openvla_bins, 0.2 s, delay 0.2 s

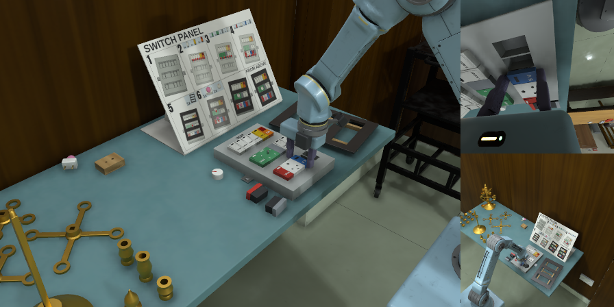R 188 19 1047, 0 82 57, 72 39 -57, 49. Camera 1475, 0 -82 -57

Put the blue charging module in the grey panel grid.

128 126 126 128 128 128 207
